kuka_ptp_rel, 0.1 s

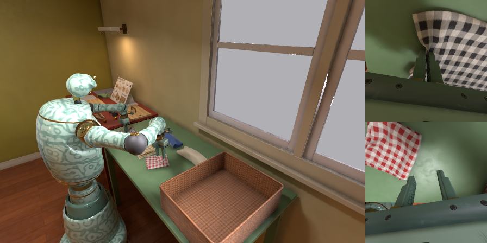R joints 130 72 -125 123 -116 94 5, 416 -342 128, 4 -1 -100, 26 -96 2, 41. L joints 56 58 -56 110 106 -112 -98, 452 303 16, 0 -3 -100, 1 -100 3, 5. Torso joints 279. Base. Camera -77 -1208 819, 55 72 -43, 79 -61 0

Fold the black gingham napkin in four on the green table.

R: PTP_REL {A1 -0.05, A2 -0.05, A3 0.00, A4 -0.07, A5 0.03, A6 -0.05, A7 -0.01}
L: PTP_REL {A1 3.01, A2 -1.31, A3 -2.16, A4 0.62, A5 2.07, A6 -4.10, A7 4.12}
L: GRIP(0.0)
